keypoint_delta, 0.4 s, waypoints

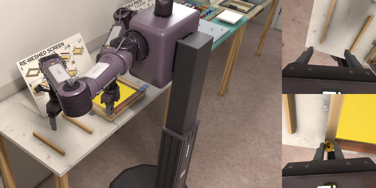R -81 1062 1245, 0 100 0, 38 0 93, 25. L -277 964 1048, 0 100 0, 36 0 93, 90. Base. Camera 1131, 4 61 79, 100 -7 0

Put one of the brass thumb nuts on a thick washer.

R501502500498499536501499466 L500500500
